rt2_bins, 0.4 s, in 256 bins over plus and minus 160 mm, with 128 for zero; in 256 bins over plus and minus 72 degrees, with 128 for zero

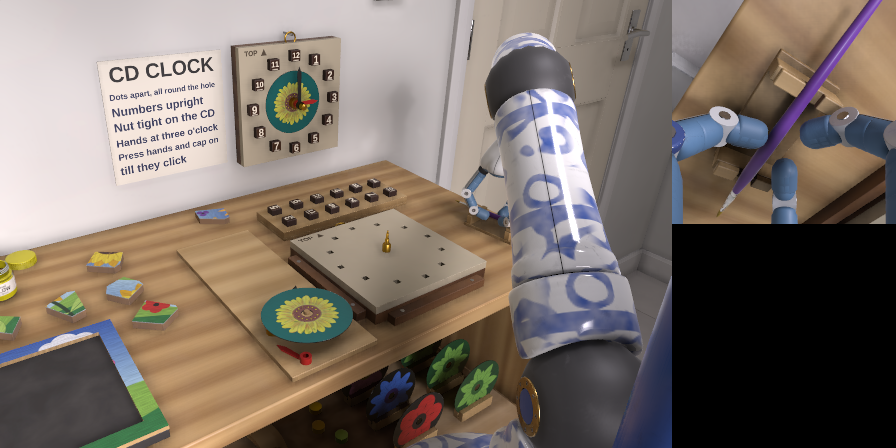R 496 -370 23, -3 10 -99, -23 97 11, 25, tips 0 -21 133, 18 10 132, -18 11 132. Base. Camera -127 377 489, 74 -49 -46, -53 -84 3

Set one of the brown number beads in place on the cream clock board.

0 128 128 176 128 128 128 210 128 128 128 128 128 128 128 128 128 128 128 128
